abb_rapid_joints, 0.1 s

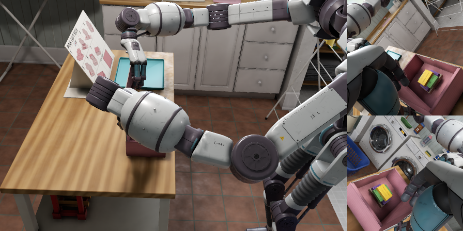R joints 73 36 -58 73 109 -82 -87, 748 -135 1026, 11 22 -97, -39 91 16, 45, tips 21 25 153, 30 90 155, 6 90 154. L joints 69 29 -48 71 101 -89 -87, 752 108 1025, 9 -23 -97, 43 89 -17, 45, tips 20 -25 153, 30 -90 155, 6 -90 154. Torso joints 549. Base. Camera 647 1052 1772, -4 -79 -61, -100 1 6
T_ROB_R: MoveAbsJ [73.4,36.0,-57.7,73.2,109.2,-81.7,-87.3], vmax, fine, tool0;
T_ROB_R: g_MoveTo 44.7;
T_ROB_R: Set_thumb [20.7,25.0,153.0];
T_ROB_R: Set_index [29.7,89.8,154.8];
T_ROB_R: Set_middle [5.6,90.4,154.3];
T_ROB_L: MoveAbsJ [69.5,29.5,-47.8,70.6,101.3,-89.0,-87.2], vmax, fine, tool0;
T_ROB_L: g_MoveTo 45.2;
T_ROB_L: Set_thumb [20.4,-24.5,153.0];
T_ROB_L: Set_index [29.9,-90.0,154.5];
T_ROB_L: Set_middle [6.2,-90.2,154.1];
Set_torso [549.2];
Set_base [0.0,0.0,0.0];

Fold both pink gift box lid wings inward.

T_ROB_R: MoveAbsJ [69.8,40.5,-56.2,82.1,106.4,-70.8,-80.3], vmax, fine, tool0;
T_ROB_R: g_MoveTo 44.0;
T_ROB_R: Set_thumb [21.7,25.1,153.0];
T_ROB_R: Set_index [29.8,89.7,154.3];
T_ROB_R: Set_middle [5.4,90.1,154.2];
T_ROB_L: MoveAbsJ [65.0,33.3,-45.4,79.8,98.2,-79.3,-80.1], vmax, fine, tool0;
T_ROB_L: g_MoveTo 43.8;
T_ROB_L: Set_thumb [21.3,-26.0,153.3];
T_ROB_L: Set_index [29.9,-90.0,154.4];
T_ROB_L: Set_middle [6.2,-90.0,154.1];
Set_base [-0.1,0.0,0.0];
